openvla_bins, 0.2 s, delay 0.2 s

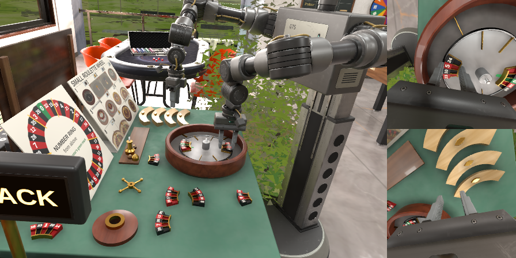R -82 -116 1201, -6 89 45, 30 -41 86, 41. L 124 60 1023, -7 89 44, -100 -7 -3, 36. Base. Camera 557, 6 -89 -45

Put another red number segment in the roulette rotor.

128 128 128 128 128 128 94 127 128 128 128 129 126 114 128 128 128
